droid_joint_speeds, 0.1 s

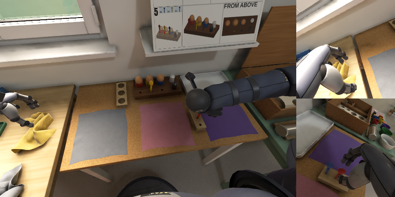R joints 92 55 -119 134 -127 108 -4, 401 -315 115, 26 -5 -96, 2 -100 5, 30, tips 15 24 124, 24 69 125, 7 69 125, -10 41 66, -21 39 59. L joints 79 95 -80 133 65 -58 59, 430 350 213, 3 -17 -98, -98 -17 0, 65, tips 15 -7 124, 24 -87 125, 6 -87 125, -10 -40 66, -21 -39 59. Torso joints 665. Base. Head -10 52. Camera 124 -13 609, 61 -11 -79, -17 -98 0

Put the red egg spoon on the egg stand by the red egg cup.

[-0.08, -0.02, -0.04, -0.05, -0.09, -0.05, 0.03, 0.69, 0.000, 0.000, 0.000, 0.000, 0.000, 0.000, 0.000, 0.000, 0.000, 0.000, 0.000, 0.000, 0.000, 0.000, 0.000, 0.00, 0.00, 0.00, 0.01, 0.00, 0.00, 0.01, 0.32, 0.000, 0.000, 0.000, 0.000, 0.000, 0.000, 0.000, 0.000, 0.000, 0.000, 0.000, 0.000, 0.000, 0.000, 0.000, 0.000, 0.000, 0.000, 0.00, 0.00, 0.00]
